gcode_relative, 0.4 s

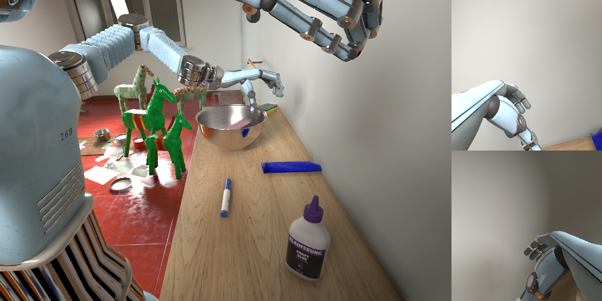R 555 -87 423, 36 69 -63, 81 -56 -14, 108, tips 16 23 126, 25 155 127, 7 155 127, -11 156 122, -28 156 103. L 585 329 197, 40 0 -92, -86 -33 -38, 85, tips 16 -39 127, 25 -140 127, 6 -140 128, -11 -141 123, -28 -143 106. Camera 461 -410 426, -1 88 -48, 100 -1 -4

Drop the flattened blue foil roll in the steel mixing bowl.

T2 G91 G1 X25.1 Y-27.0 Z-14.2 A-5.0 B1.5 C15.0 S85.1
